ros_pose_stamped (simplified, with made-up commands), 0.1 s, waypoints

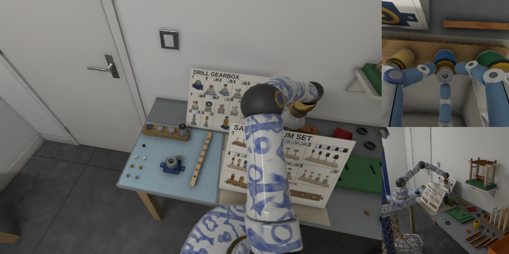R 579 -138 111, 1 0 -100, -42 -91 0, 35, tips 0 -25 147, 22 13 146, -22 13 146. Base. Camera 14 166 781, 61 13 -78, 20 -98 0
pose: {position: {x: 0.5792, y: -0.1383, z: 0.1114}, orientation: {x: 0.976, y: -0.216, z: 0.004, w: 0.001}}
gripper: {position: 0.0346}
thumb: {thumb_x: 0.0000, thumb_y: -0.0251, thumb_z: 0.1466}
index: {index_x: 0.0222, index_y: 0.0126, index_z: 0.1461}
middle: {middle_x: -0.0219, middle_y: 0.0126, middle_z: 0.1464}
base: {forward: 0.0000, left: 0.0000, turn_left: 0.000}

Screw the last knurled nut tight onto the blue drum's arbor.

pose: {position: {x: 0.5795, y: -0.1384, z: 0.1118}, orientation: {x: 0.987, y: 0.159, z: 0.004, w: 0.003}}
gripper: {position: 0.0339}
thumb: {thumb_x: 0.0000, thumb_y: -0.0244, thumb_z: 0.1464}
index: {index_x: 0.0225, index_y: 0.0128, index_z: 0.1461}
middle: {middle_x: -0.0209, middle_y: 0.0114, middle_z: 0.1456}
